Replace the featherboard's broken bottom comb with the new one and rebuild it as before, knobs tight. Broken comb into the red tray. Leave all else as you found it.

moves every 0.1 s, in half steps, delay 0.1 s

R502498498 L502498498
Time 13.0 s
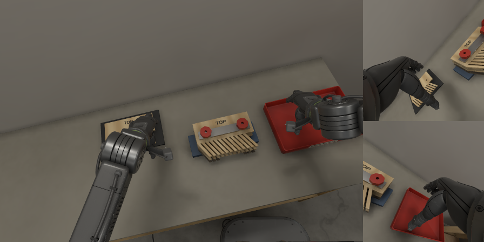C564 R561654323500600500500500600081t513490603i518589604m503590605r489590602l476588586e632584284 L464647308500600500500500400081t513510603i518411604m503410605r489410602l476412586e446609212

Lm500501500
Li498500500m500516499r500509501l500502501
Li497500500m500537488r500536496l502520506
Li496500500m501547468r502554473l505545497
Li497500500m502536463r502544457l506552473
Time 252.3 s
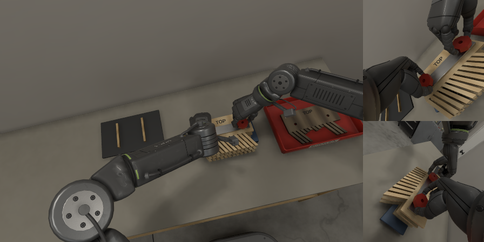C564 R529674329502600500401502485016t512520604i517561605m506536556r492534550l482533545e609617290 L500674322500600499495499400018t514481604i512439605m505463559r492466553l482467547e445598255

R502498498502624504500t500508498i499490498m500501498r500501498l500501499 L500498500504622496500t499494499i501510498m500500497r499500498l500500498e444596490
R502498498502614504500t499505499i500493499e434358466 L500498502504612496500t499496499i501508499r499500498
R504498496500604504500t499505499i500495499m500501500e440404476 L498498502502606496500t499496499i501506499r500499498l500499499
R504498496500610502500t500510499i501492499r500501500e466472496 L498498500502612498500t499496499i501505499m500500501r500499500l500499500
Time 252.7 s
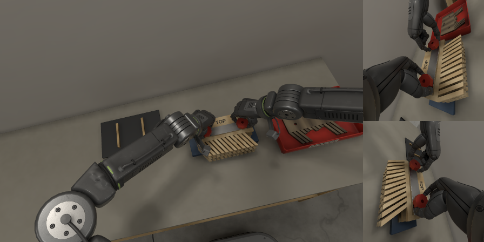C564 R529674328502600500414502552019t514518604i513561605m506537553r492535548l482534544e608597285 L500674322499600499434499425019t513483605i512439605m505463555r492466550l483467545e436609253

R504500498500622502500t501515497i502487497e484532518 L502498500500624498500t498495499i501506499m500500502
R502498500502638502500t501518495i502479494e468552530 L504500498500638498500t498491499i502511498m500500501
R500498502504646502500t501516496m500500499r499501499l500501499e434534526 L504500496500644496500t498486497i502516496m500500499r500499499l500500499e598542567
R500498500504624502500i502481496 L504498496500624496500t498484496i502518495r500499498l500499499e602510563
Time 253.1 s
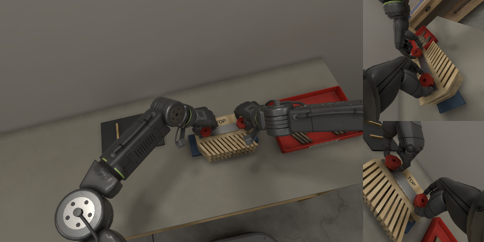C564 R529674328501600498460502592018t513520604i513562605m506538554r492535548l482534544e603595286 L499674323499600499402498479019t514483604i513439605m505463556r492465550l482466545e439621257

R502496498504586500500t500515496i502484496 L504498496500586496500t499486497i502516496m500500498l500500499e582488546
Rt500508498i501493499 Lt500493499i501507499m500500499r500501500
R502498498502514500500t501502500i499500500m500500501r501500501l500499501 L502498498500514502500t501500500i501499500m500500501r500501501l500501501
R500498498500474500500t501501500i500501500e516498498 L502498496500474502500t501501500i500498500l500500501
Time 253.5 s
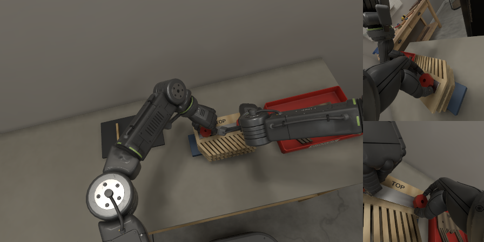C564 R529674328500600500514500599019t513517604i512560605m506538553r491536547l482535543e593597288 L500674323501600500405501532019t513483605i513439605m505463554r492465549l482466544e451622265

R500498498500426500500t501500500i500502500 L502498494500426502500t500501500i500498500r500500501e442476468
R500498496500386500500t501500500i500502500 L502498494500386502500t500502500i500498500
R500498494500364500500t500499500i500503500 L502498494500364500500t500503500i500496500e424434442
R502498494500360502500t499498500i500503500e592540494 L504496496502360498500i500497500
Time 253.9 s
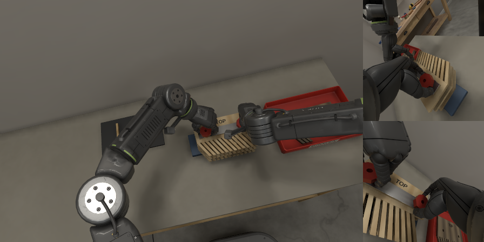C564 R529674328500600499488501599022t515516605i512563605m506538554r492536548l482534544e599597287 L500674323499600500400499506022t514485605i513437605m505463556r492465550l482466545e445618261

R504498496500364502500 L506496496502366496500
R504496500502376504500 L506496496502378496500m500500503r500500502l500500501
R502496502504394506500t500498500m500500502r500499501l501500501e538556504 L504496496502396496500t499501500m500500505r500501504l500500502e590346490
R500496502502410506500 L500496496502412498500m500500505l500500502e604368495
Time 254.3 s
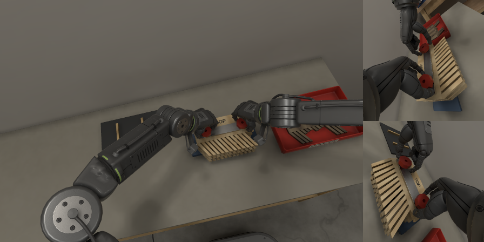C564 R529674327502600498425503566025t514514605i512566605m506538554r492536548l482534544e611602286 L500674322499600499422499438026t514487605i513434605m505463556r492465550l482466545e441602254

R500496500502422504500t500499500 L496496496502422498500t499500500e588408498
R502498498500424502500m500499501r500500501l500500501 L496498496500424498500r500500502l501501503e552458502
R500498498500406502500t499500500m500499503r499500502l500499503 L500498498500406498500m500500501e510508510
R500500498500384500500m500499504r499500503l500499503 L500498502502384500500m500500501e488548524
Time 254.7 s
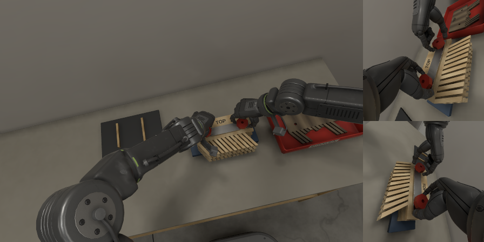C564 R529674328501600500403501525026t514513605i512566605m506537556r492535549l482534545e614612288 L500674322500600499457499410027t513488605i513434605m505463561r492466554l482466548e454584253

R500500498500366502500m500500505r499500503l500499503 L498496506504366500500i499500500e490572538
R498498498500362502500t499502500i500497500m500500504r500499504l500499503e394546527 L496494504506364500500t500497500i499502500
R498498498498394504500t500507499i501493499e402522521 L496494500504392500500t500495500i500505500e532540538
R498496496500432502500t501516497i502484497m500500499r500499500l500500499 L498496496502432500500t501485498i502514498m500500498r500500498l500500499
